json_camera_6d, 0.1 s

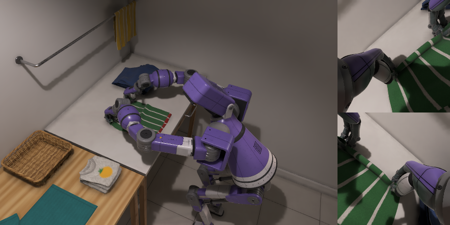R -258 -68 1792, -4 74 68, -96 -23 19, 0, tips 17 45 120, 21 59 124, 4 59 124, -13 58 122. L -339 47 1664, -3 73 69, 84 39 -38, 0, tips 17 -45 120, 21 -59 124, 4 -60 124, -13 -58 122. Base. Camera 2032, 5 -72 -69
{"right": {"position": [-0.258, -0.068, 1.792], "rotation": [-0.293, 0.639, -0.712, -0.955, -0.226, 0.191], "gripper": 0.000, "thumb": [0.017, 0.045, 0.120], "index": [0.021, 0.059, 0.124], "middle": [0.004, 0.059, 0.124], "ring": [-0.013, 0.058, 0.122]}, "left": {"position": [-0.339, 0.047, 1.664], "rotation": [0.543, -0.565, 0.622, 0.839, 0.389, -0.380], "gripper": 0.000, "thumb": [0.017, -0.045, 0.120], "index": [0.021, -0.059, 0.124], "middle": [0.004, -0.060, 0.124], "ring": [-0.013, -0.058, 0.122]}, "base": [0.000, 0.000, 0.000]}

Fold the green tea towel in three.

{"right": {"position": [-0.256, -0.064, 1.794], "rotation": [-0.293, 0.640, -0.710, -0.956, -0.219, 0.197], "gripper": 0.000, "thumb": [0.018, 0.056, 0.116], "index": [0.020, 0.047, 0.120], "middle": [0.004, 0.054, 0.122], "ring": [-0.013, 0.057, 0.122]}, "left": {"position": [-0.337, 0.052, 1.666], "rotation": [0.544, -0.562, 0.623, 0.839, 0.383, -0.387], "gripper": 0.000, "thumb": [0.018, -0.060, 0.113], "index": [0.020, -0.045, 0.119], "middle": [0.004, -0.053, 0.121], "ring": [-0.013, -0.057, 0.121]}, "base": [0.000, 0.000, 0.000]}
